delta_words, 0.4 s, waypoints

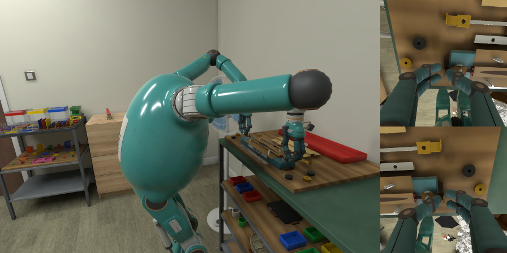R 378 365 769, 0 100 0, 25 0 -97, 7, tips 0 -12 145, 12 12 147, -12 12 146. L 288 365 1124, 0 100 0, 25 0 -97, 7, tips 0 12 145, 12 -12 146, -12 -12 146. Base. Camera 1280, -1 28 96, 100 4 0

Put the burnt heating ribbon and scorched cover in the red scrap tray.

R right 0 close 7t500505500i500493500m500494500 L right 0 close 7t500495500i500507500m500508500 B500500500
